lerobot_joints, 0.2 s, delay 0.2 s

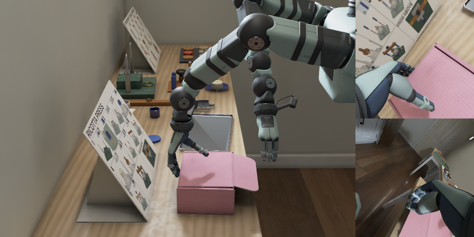R joints 114 -6 49 116 8 11 -63, 296 127 973, -6 0 -100, 6 100 0, 6, tips 13 30 105, 18 49 105, 3 48 105, -11 49 102. L joints 110 1 26 75 30 -32 -12, 525 108 946, -57 4 -82, -82 5 57, 81, tips 12 11 103, 18 -89 104, 3 -90 105, -11 -90 102. Torso joints 839. Base. Camera 514 1436 1638, 3 -92 -39, -100 -3 -2
{"right_j1.pos": 113.9, "right_j2.pos": -5.6, "right_j3.pos": 48.9, "right_j4.pos": 116.3, "right_j5.pos": 7.6, "right_j6.pos": 10.6, "right_j7.pos": -62.5, "right_grip.pos": 8, "right_thumb_x.pos": 12.7, "right_thumb_y.pos": 29.8, "right_thumb_z.pos": 104.7, "right_index_x.pos": 17.5, "right_index_y.pos": 48.8, "right_index_z.pos": 105.5, "right_middle_x.pos": 3.4, "right_middle_y.pos": 48.4, "right_middle_z.pos": 104.9, "right_ring_x.pos": -10.8, "right_ring_y.pos": 49.2, "right_ring_z.pos": 101.9, "left_j1.pos": 110.4, "left_j2.pos": 0.7, "left_j3.pos": 26.4, "left_j4.pos": 74.5, "left_j5.pos": 30.1, "left_j6.pos": -31.9, "left_j7.pos": -12.3, "left_grip.pos": 100, "left_thumb_x.pos": 12.3, "left_thumb_y.pos": 10.7, "left_thumb_z.pos": 103.1, "left_index_x.pos": 17.7, "left_index_y.pos": -89.3, "left_index_z.pos": 103.8, "left_middle_x.pos": 2.9, "left_middle_y.pos": -89.9, "left_middle_z.pos": 105.4, "left_ring_x.pos": -10.7, "left_ring_y.pos": -90.1, "left_ring_z.pos": 102.4, "t1.pos": 838.8, "forward.pos": 0.0, "left.pos": 0.0, "turn_left.pos": 0.0}

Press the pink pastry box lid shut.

{"right_j1.pos": 113.8, "right_j2.pos": -5.7, "right_j3.pos": 48.9, "right_j4.pos": 116.3, "right_j5.pos": 7.6, "right_j6.pos": 10.6, "right_j7.pos": -62.5, "right_grip.pos": 8, "right_thumb_x.pos": 12.8, "right_thumb_y.pos": 29.6, "right_thumb_z.pos": 104.7, "right_index_x.pos": 17.8, "right_index_y.pos": 48.2, "right_index_z.pos": 105.2, "right_middle_x.pos": 3.4, "right_middle_y.pos": 48.4, "right_middle_z.pos": 104.9, "right_ring_x.pos": -10.7, "right_ring_y.pos": 48.9, "right_ring_z.pos": 101.9, "left_j1.pos": 110.5, "left_j2.pos": 0.9, "left_j3.pos": 26.4, "left_j4.pos": 75.1, "left_j5.pos": 30.0, "left_j6.pos": -31.4, "left_j7.pos": -12.2, "left_grip.pos": 100, "left_thumb_x.pos": 12.4, "left_thumb_y.pos": 10.1, "left_thumb_z.pos": 103.7, "left_index_x.pos": 17.7, "left_index_y.pos": -89.3, "left_index_z.pos": 103.8, "left_middle_x.pos": 2.9, "left_middle_y.pos": -89.6, "left_middle_z.pos": 105.4, "left_ring_x.pos": -10.0, "left_ring_y.pos": -89.6, "left_ring_z.pos": 102.4, "t1.pos": 838.9, "forward.pos": 0.1, "left.pos": 0.1, "turn_left.pos": 0.0}
